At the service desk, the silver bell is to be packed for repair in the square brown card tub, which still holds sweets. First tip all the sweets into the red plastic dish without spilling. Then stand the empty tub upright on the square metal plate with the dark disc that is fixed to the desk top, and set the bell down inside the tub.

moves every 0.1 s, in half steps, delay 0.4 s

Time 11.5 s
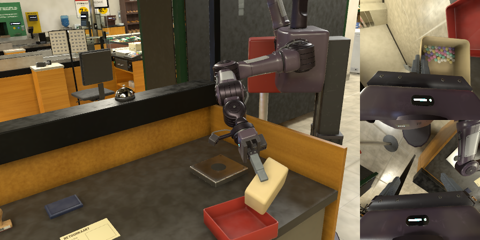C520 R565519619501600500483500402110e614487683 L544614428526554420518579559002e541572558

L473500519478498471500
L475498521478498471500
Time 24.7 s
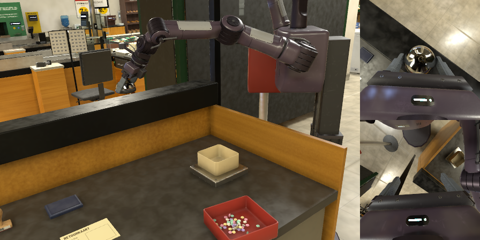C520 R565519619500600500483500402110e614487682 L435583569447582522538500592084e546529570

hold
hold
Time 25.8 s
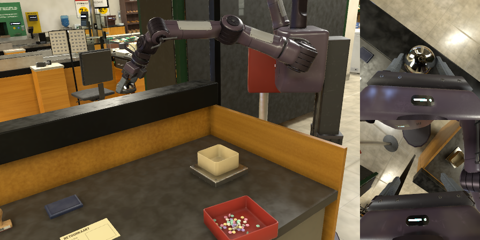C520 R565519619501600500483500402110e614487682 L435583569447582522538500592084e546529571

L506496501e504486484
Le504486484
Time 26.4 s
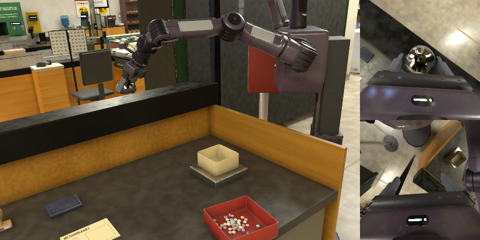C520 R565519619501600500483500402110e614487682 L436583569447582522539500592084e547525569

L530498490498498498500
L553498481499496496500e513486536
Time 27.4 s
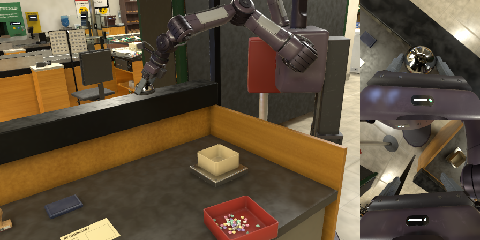C520 R565519619501600500483500402110e614487682 L461584557450585518534500594084e560511582

L590540462497494494500e521480497
L586548463497494494500e510492497
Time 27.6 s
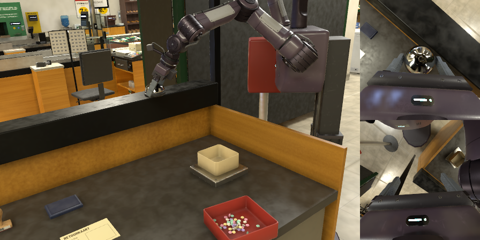C520 R565519619501600500483500402110e614486682 L471586552452586516531499595084e564507584

L581554465497494492500e496502499
L577562466499494492500e486510498
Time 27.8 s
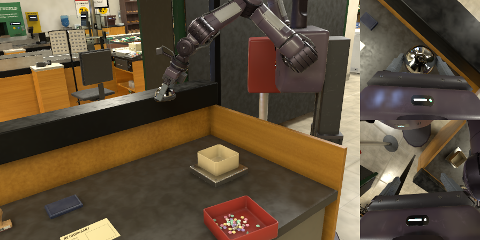C520 R565519619501600500483500402110e614487682 L481590547454588515530499595084e567504583

L573566467499494494500e479516493
L569570469497494494500e475520491
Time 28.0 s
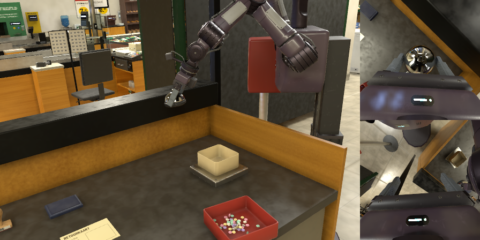C520 R565519619501600500483500402110e614487682 L490595543456589513528500596084e569502583

L567572469497496494500
L567574471499496494500
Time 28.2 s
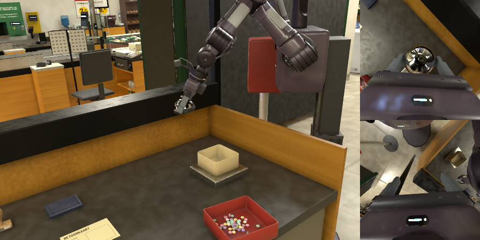C520 R565519619501600500483500402110e614486682 L499602539458590512525499597084e568503583

L564572472499494496500
L558562475497494496500
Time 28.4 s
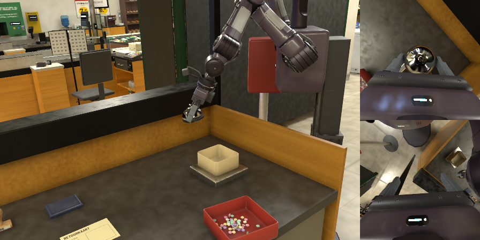C520 R565519619501600500483500402110e614486682 L506610535460591510523500597084e566505582

L549550480497496496500
L534534488499498496500
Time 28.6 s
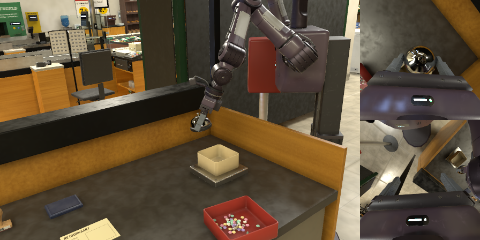C520 R565519619501600500483500402110e614486682 L513619532462592509522499598084e562508579

L521520495
L510506497
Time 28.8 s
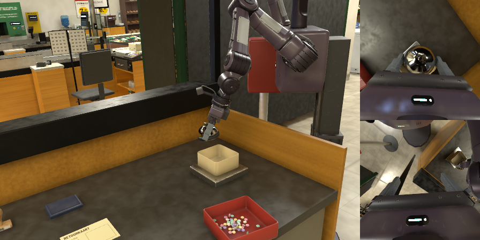C520 R565519619501600500483500402110e614486682 L519626529463593507520500598084e558511577

hold
hold
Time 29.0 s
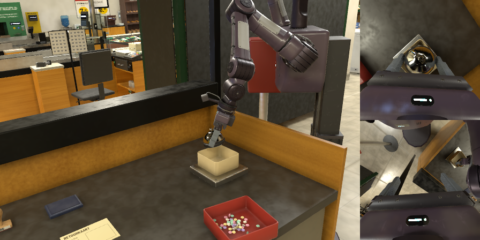C520 R565519619501600500483500402110e614486682 L523631527465593506519500598084e556513575

hold
hold
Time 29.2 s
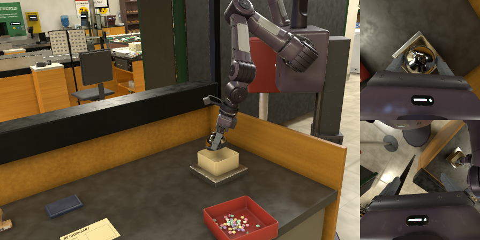C520 R565519619501600500483500402110e614486682 L524632527465593507519500598084e555514575

hold
L500498502
hold
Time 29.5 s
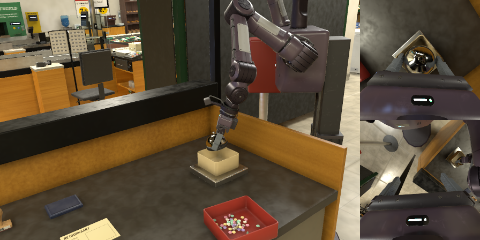C520 R565519619501600500483500402110e614486682 L524632527465593507519500598084e555514574

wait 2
L502508500e495504489
L502522500
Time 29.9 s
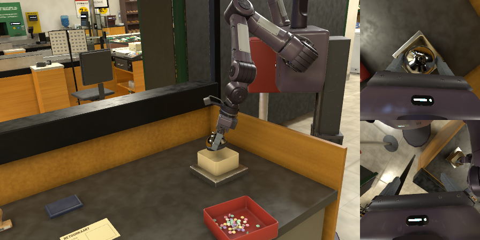C520 R565519619501600500483500402110e614486682 L524632527465593507519500598084e555514574

L502536500
L500544502
L502546502
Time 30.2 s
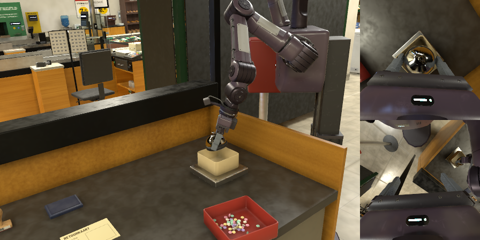C520 R565519619501600500483500402110e614486682 L524632527465593506519500598084e555514574

L504542503
L504536501
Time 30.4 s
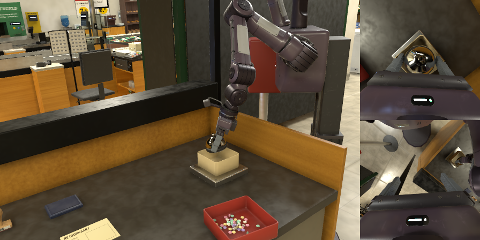C520 R565519619501600500483500402110e614486682 L524635527465593507519500598084e553517572

L504532501
L504526501
